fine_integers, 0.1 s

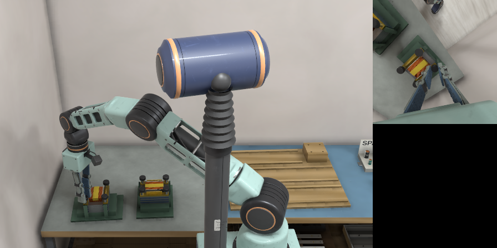R 383 509 99, -1 0 -100, -90 44 1, 20. Base. Camera -963 244 1170, 85 -4 -52, -6 -100 -1
38348,50907,9911,16644,-26556,-111,2028,0,0,0

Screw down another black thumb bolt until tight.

38563,50873,9916,14539,-27838,48,1166,-2,-10,-1
